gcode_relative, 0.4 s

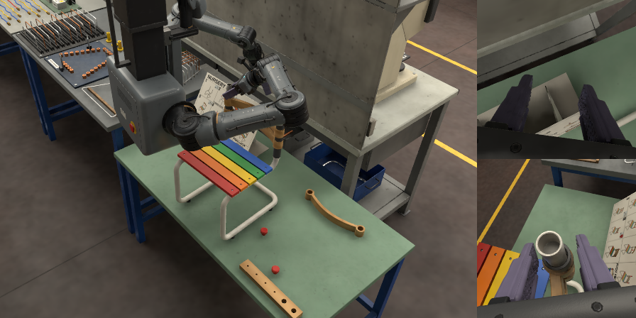R 355 28 468, -45 60 -67, 80 60 0, 46. L 640 155 324, 33 -16 -93, -41 -91 1, 55. Base. Camera -540 -1407 1593, 42 63 -66, 85 -53 3

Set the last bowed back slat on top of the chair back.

T1 G91 G1 X19.1 Y-25.8 Z15.1 A-0.7 B-0.8 C-1.2 S33.6
